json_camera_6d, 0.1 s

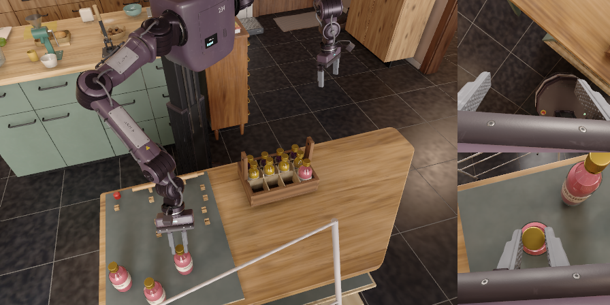R -153 300 1022, 10 96 27, -99 12 -5, 27. L 423 -318 1391, 17 77 62, -66 55 -50, 110. Base. Camera 1070, -5 -70 -71
{"right": {"position": [-0.153, 0.300, 1.022], "rotation": [0.077, 0.259, -0.963, -0.992, 0.116, -0.048], "gripper": 0.027}, "left": {"position": [0.423, -0.318, 1.391], "rotation": [0.726, 0.325, -0.606, -0.665, 0.555, -0.500], "gripper": 0.110}, "base": [0.000, 0.000, 0.000]}

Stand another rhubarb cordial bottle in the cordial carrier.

{"right": {"position": [-0.152, 0.297, 1.019], "rotation": [0.078, 0.261, -0.962, -0.992, 0.115, -0.049], "gripper": 0.000}, "left": {"position": [0.423, -0.318, 1.391], "rotation": [0.726, 0.324, -0.606, -0.665, 0.555, -0.500], "gripper": 0.110}, "base": [0.000, 0.000, 0.000]}
